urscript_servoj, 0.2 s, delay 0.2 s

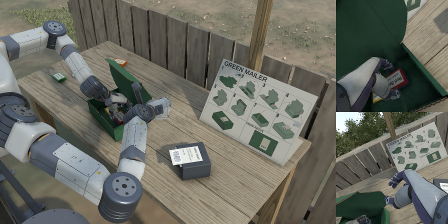R joints 52 64 -67 120 26 -35 121, 573 -155 197, 31 79 -53, 93 -37 0, 32, tips 15 23 125, 23 70 125, 6 70 125, -10 40 66, -21 38 59. L joints 83 23 -111 111 37 -75 103, 502 25 46, 0 0 -100, -100 1 0, 61, tips 15 -9 124, 24 -85 126, 6 -85 125, -10 -40 64, -21 -39 58. Torso joints 698. Base. Camera 28 -958 956, 46 61 -64, 80 -61 -1
servoj([0.9143, 1.1176, -1.1622, 2.1007, 0.4535, -0.6058, 2.1074]) # right
rq_move(170) # right
set_thumb([0.015, 0.023, 0.125]) # right
set_index([0.023, 0.070, 0.125]) # right
set_middle([0.006, 0.070, 0.125]) # right
set_ring([-0.010, 0.040, 0.066]) # right
set_little([-0.021, 0.038, 0.059]) # right
servoj([1.4525, 0.4029, -1.9381, 1.9364, 0.6392, -1.3106, 1.7956]) # left
rq_move(92) # left
set_thumb([0.015, -0.009, 0.124]) # left
set_index([0.024, -0.085, 0.126]) # left
set_middle([0.006, -0.085, 0.125]) # left
set_ring([-0.010, -0.040, 0.064]) # left
set_little([-0.021, -0.039, 0.058]) # left
set_torso([0.698])
set_base([0.000, 0.000, 0.0000])

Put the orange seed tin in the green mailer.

servoj([0.9019, 1.1134, -1.1618, 2.0963, 0.4369, -0.6011, 2.1138]) # right
set_middle([0.006, 0.071, 0.125]) # right
set_ring([-0.010, 0.040, 0.067]) # right
set_little([-0.021, 0.039, 0.059]) # right
servoj([1.5328, 0.4516, -1.8691, 2.0319, 0.7358, -1.4076, 1.7907]) # left
rq_move(56) # left
set_thumb([0.015, -0.002, 0.124]) # left
set_index([0.024, -0.092, 0.126]) # left
set_middle([0.006, -0.092, 0.125]) # left
set_ring([-0.010, -0.040, 0.066]) # left
set_little([-0.021, -0.039, 0.059]) # left
set_torso([0.703])
